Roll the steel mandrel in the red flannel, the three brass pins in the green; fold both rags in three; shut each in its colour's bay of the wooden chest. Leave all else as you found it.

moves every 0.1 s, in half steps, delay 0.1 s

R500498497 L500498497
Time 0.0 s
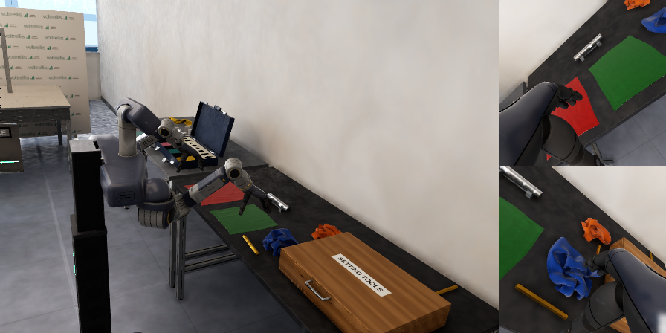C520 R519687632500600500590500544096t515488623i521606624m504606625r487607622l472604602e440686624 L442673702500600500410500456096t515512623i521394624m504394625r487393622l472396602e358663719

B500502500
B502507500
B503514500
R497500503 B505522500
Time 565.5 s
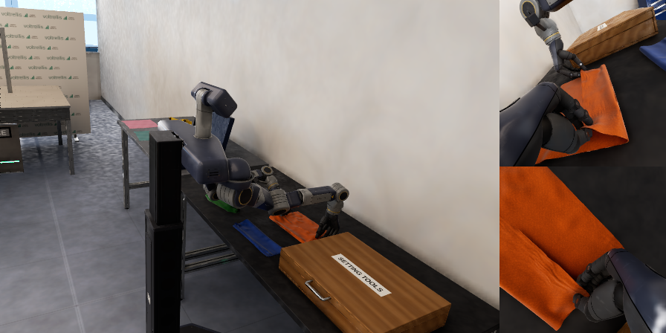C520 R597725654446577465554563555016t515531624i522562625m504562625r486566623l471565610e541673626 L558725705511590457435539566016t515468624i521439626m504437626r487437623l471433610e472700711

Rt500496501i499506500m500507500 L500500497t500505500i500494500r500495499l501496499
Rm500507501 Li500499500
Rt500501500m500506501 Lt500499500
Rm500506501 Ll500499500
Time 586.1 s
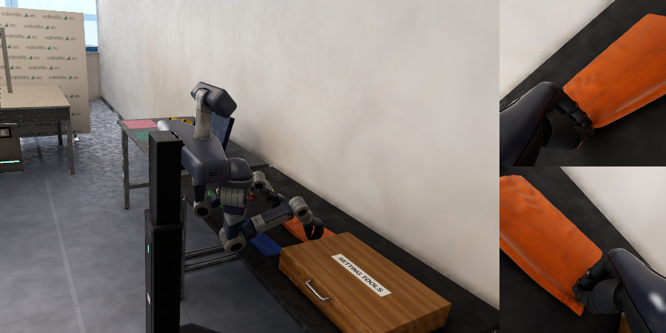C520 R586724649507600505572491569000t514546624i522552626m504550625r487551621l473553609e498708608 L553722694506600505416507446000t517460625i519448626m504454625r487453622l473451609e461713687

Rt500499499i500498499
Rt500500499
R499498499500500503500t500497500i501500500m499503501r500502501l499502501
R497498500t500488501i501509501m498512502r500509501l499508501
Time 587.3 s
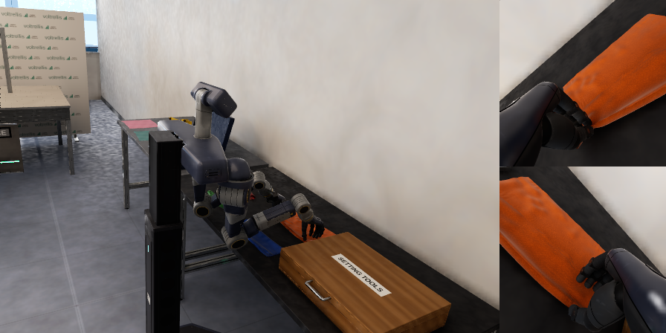C520 R585723651502600502570497571035t514522624i521571626m503571626r487571621l472573609e501706612 L553722694506600505416507446000t517460625i519448626m504454625r487453622l473451609e461713687

R497498503499498501500
hold
hold
hold
hold
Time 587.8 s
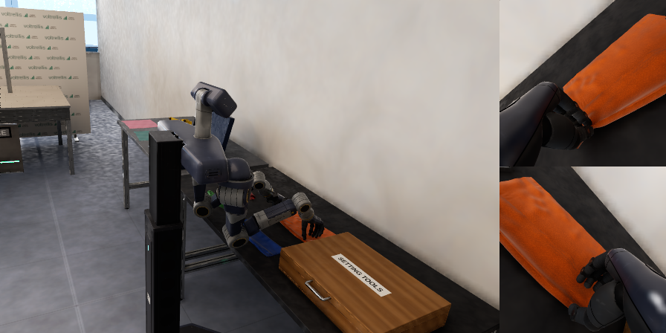C520 R585723652501600501569499572033t515523624i521571626m504570625r487571621l472573609e501705613 L553722694506600505416507446000t517460625i519448626m504454625r487453622l473451609e461713687

R497508497
R496516496
R496518496
R496518496501500499500
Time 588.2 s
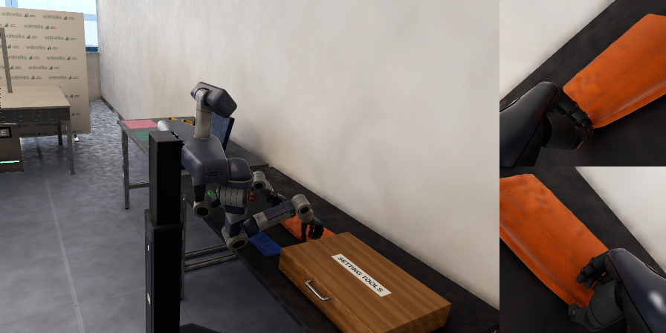C520 R584726651501600501569499572033t515523624i521571626m504570625r487571621l472573609e500706611 L553722694506600505416507446000t517460625i519448626m504454625r487453622l473451609e461713687

hold
hold
hold
R499502499
R499504499
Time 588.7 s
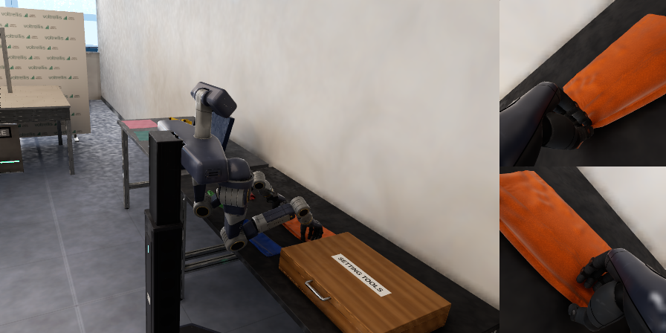C520 R584728651501600502569498572033t515523624i521571626m504570625r487571621l472573609e499707609 L553722694506600505416507446000t517460625i519448626m504454625r487453622l473451609e461713687

R499506499
R499506499
hold
hold
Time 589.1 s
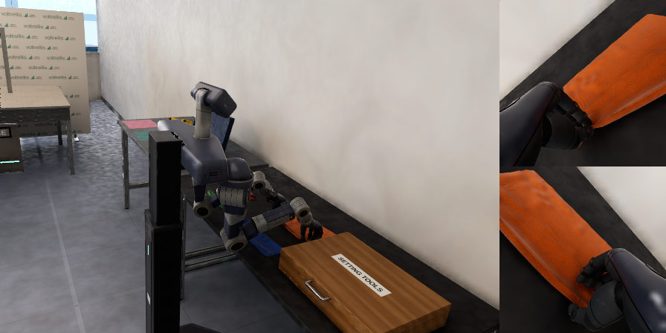C520 R584728651502600502569497572033t515523624i521571625m504570625r487571621l472573609e499707609 L552721694506600505416507446000t517460625i519448626m504454625r487453622l473451609e461713687

R499506499t500500501
hold
hold
Ri499500500
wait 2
R500508497497500500500
R500506497496500502500
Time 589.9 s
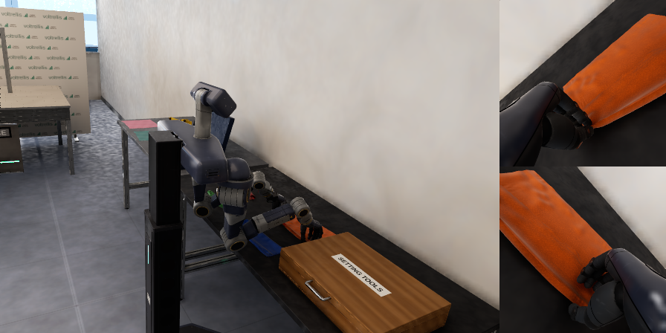C520 R584728651501600501569498572033t515523625i520571625m504570625r487571621l472573609e500707610 L552722694506600505416507446000t517460625i519448626m504454625r487453622l473451609e461713687

R499506499496500504500i501500500
R500506497496500504500
Rm500501501
R497506497
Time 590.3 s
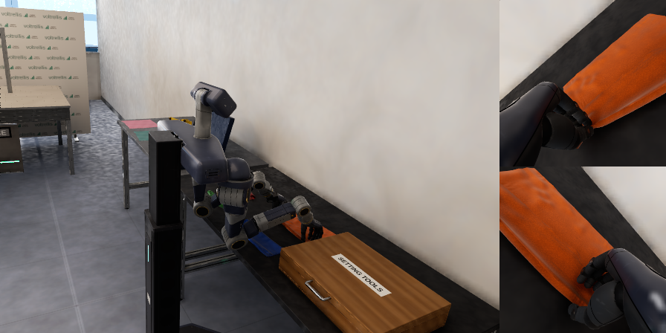C520 R584728651499600499569501572033t515523625i521570625m504570625r487571621l472573609e501706611 L553722694506600505416507446000t517460625i519448626m504454625r487453622l473451609e461713687

Ri500501500
hold
Ri500501500
hold
Rm500502501
Rt500507499i500497500m500496500r500496500l500495500
R497504497
Ri500496500m500495500r500496500l500495500
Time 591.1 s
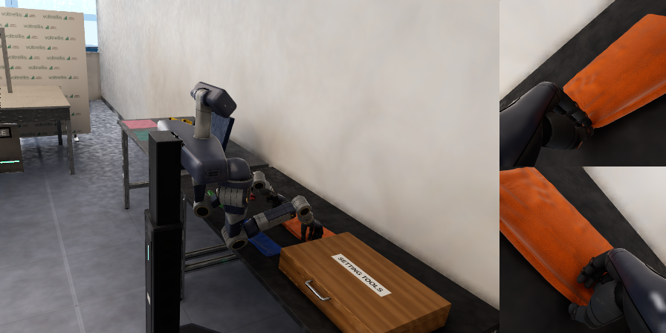C520 R584728651499600499569501572026t515527624i521569625m504568625r487568621l472569609e500706611 L552722694506600505416507446000t517460625i519448626m504454625r487453622l473451609e461713687

Rt500504500i500496500m500496500r500496500l501495500
Rm500496500r500496500l501495500
Rt500503500i500497500m500496500r500496500l500495500
Rt500503500i500497500m500496500r500496500l500496500
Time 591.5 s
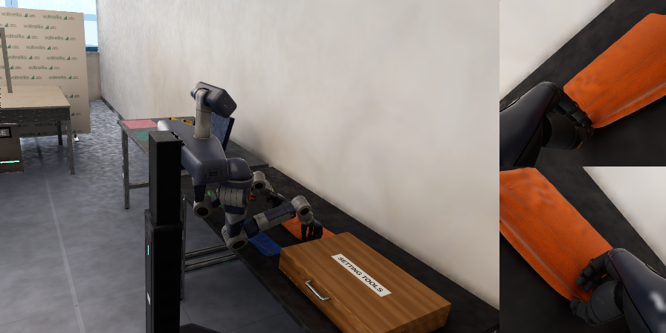C520 R584728651499600499569501572019t515531624i521565625m504563625r487564621l473564609e500706611 L552722694506600505416507446000t517460625i519448626m504454625r487453622l473451609e461713687

Rt500504500i500497500m500496500r500496500l500496500
R498506496t500504500i500497500m500496500r500496500l500495500
Rt500505500i500497500m500495500r500496500
Rt499505500i500497500m500495500r500496500l500495500
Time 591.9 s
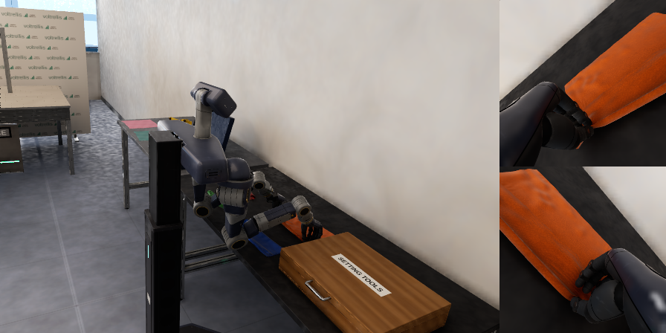C520 R584728651499600499569501572012t516534625i521562625m504559625r487559621l472558609e501706611 L552722694506600505416507446000t517460625i519448626m504454625r487453622l473451609e461713687

Rt499505499i500497500m500495500r500495500l500495500
R498504496t499506499i500496500m500495500r500495500l500495500
Rt499505500m500495500r500495500l500495500
R498506496499500501500i500496500m500495500r500495500l500495500
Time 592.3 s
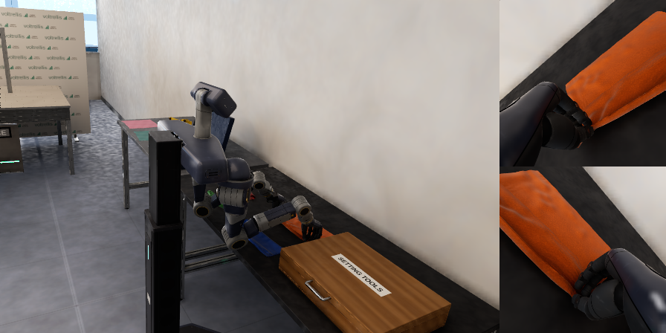C520 R584728651499600499569501572002t516539624i521558625m504554625r487553621l472553609e501706611 L552722694506600505416507446000t517460625i519448626m504454625r487453622l473451609e461713687

Rt499504500i500496500m500495500r500495500
R498504496t499507500m500495500r500495500
Ri500496500m500499499
Rt499507499i500496500m500500499
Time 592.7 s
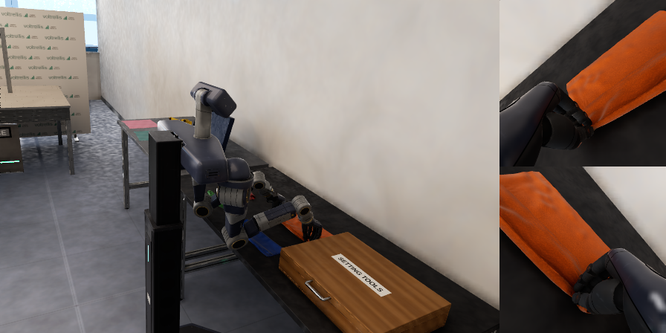C520 R584728651499600499569502572000t515541626i521554625m504552626r487547622l472549609e501706611 L552722694506600505416507446000t517460625i519448626m504454625r487453622l473451609e461713687

Rt500503498i500496500
Ri500494500
Rt500501499i500494499
Rt500509498i500497499m500499500
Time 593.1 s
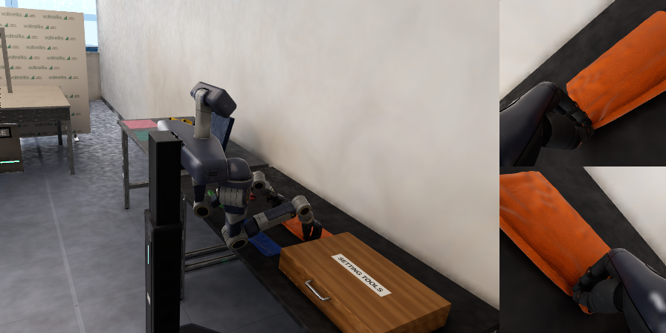C520 R584728651499600499569502572000t515542625i521551626m504552625r487547622l472549609e501706611 L552722694506600505416507446000t517460625i519448626m504454625r487453622l473451609e461713687

Rt501517495i499494497m500497498
Rt502525492i499491496m500495498
Rt502525490i499488495m500494497
hold
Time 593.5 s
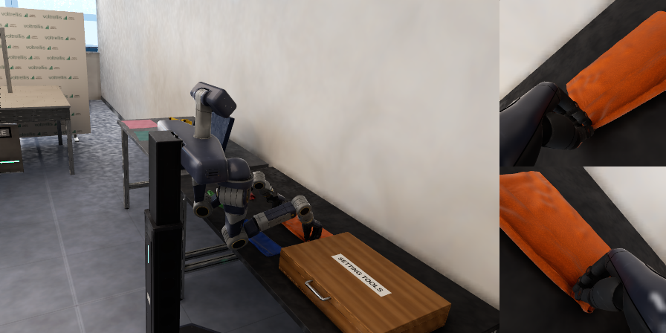C520 R584728651499600499569502572000t513547624i521553626m504551625r487547622l472549609e501706611 L552722694506600505416507446000t517460625i519448626m504454625r487453622l473451609e461713687

R496504496
R494506495
R494504495
R493504493
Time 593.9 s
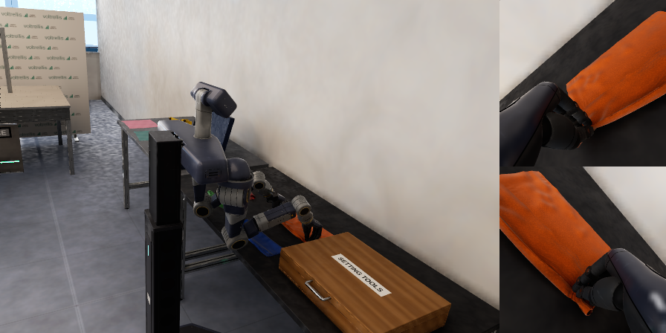C520 R583728651499600499569502572000t513550623i522553626m503551625r487547622l472549609e500706611 L553722694506600505416507446000t517460625i519448626m504454625r487453622l473451609e461713687

Rt504518492
R494506495
R493506493
R493504493
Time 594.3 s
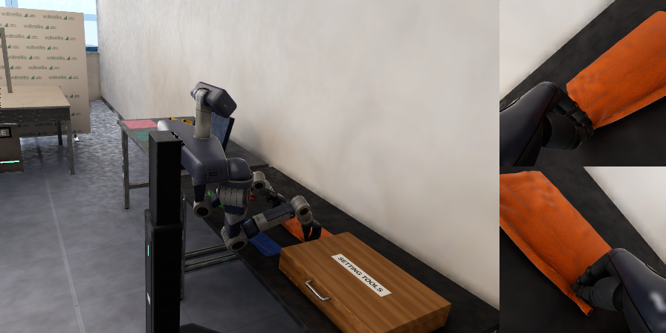C520 R583728650499600499569502572000t514550623i522553626m503550625r487547622l472549609e500707610 L552722694506600505416507446000t517460625i519448626m504454625r487453622l473451609e461713687

R494504495
R494504495
R494506495
R495504493
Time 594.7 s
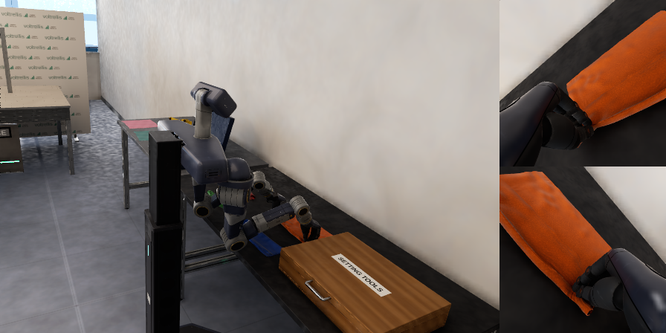C520 R582728650499600499569502572000t514550623i522553626m503550625r487547622l472549609e499707609 L552722694506600505416507446000t517460625i519448626m504454625r487453622l473451609e461713687

hold
R498506496
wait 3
R499498499
R498496496
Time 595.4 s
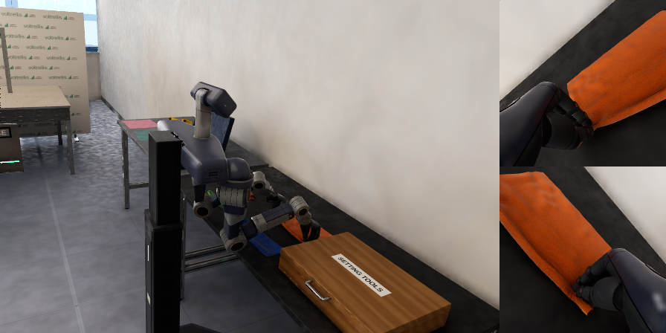C520 R581728649498600499569502572000t514550623i522554626m503550625r487547622l472549609e499707609 L552722694506600505416507446000t517460625i519448626m504454625r487453622l473451609e461713687

R497490495500500497500
R496484496
R497480497501498499500
R497478497503498497500m501496498
